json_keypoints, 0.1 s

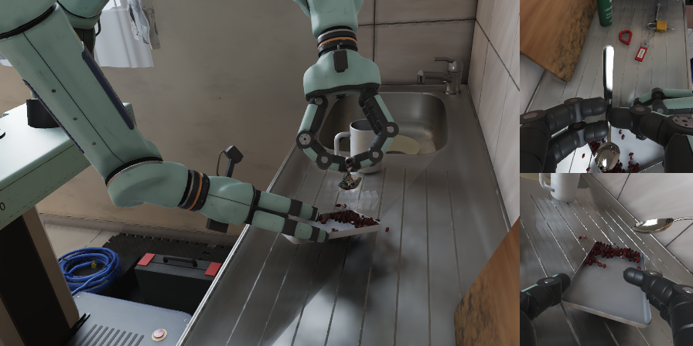R 694 -31 54, 68 49 -55, 72 -60 35, 86, tips 0 -59 176, 15 31 176, -15 67 177. L 789 -49 168, 18 -55 -81, -97 -25 -4, 0, tips 0 14 159, 15 -9 160, -15 -8 160. Camera 865 -605 469, -32 82 -47, 94 31 -11
{"right": {"points": [612.3, -90.2, 119.9, 655.3, 0.8, 35.7, 731.7, -62.6, 73.0], "thumb": [0.0, -59.4, 176.2], "index": [15.2, 31.4, 175.7], "middle": [-15.2, 66.8, 177.3]}, "left": {"points": [767.7, 17.8, 265.6, 779.3, -51.1, 167.5, 798.6, -46.0, 168.3], "thumb": [0.0, 13.5, 158.7], "index": [15.2, -8.5, 160.5], "middle": [-15.2, -8.1, 159.5]}}

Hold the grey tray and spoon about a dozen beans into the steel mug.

{"right": {"points": [612.1, -90.2, 120.1, 660.8, -3.9, 38.6, 726.0, -58.1, 70.6], "thumb": [0.0, -36.7, 174.4], "index": [15.2, 31.5, 175.6], "middle": [-15.2, 28.1, 175.2]}, "left": {"points": [768.1, 17.9, 265.8, 779.5, -51.1, 167.7, 799.3, -45.9, 168.5], "thumb": [0.0, 9.7, 156.0], "index": [15.2, -7.5, 160.4], "middle": [-15.2, -6.0, 158.4]}}
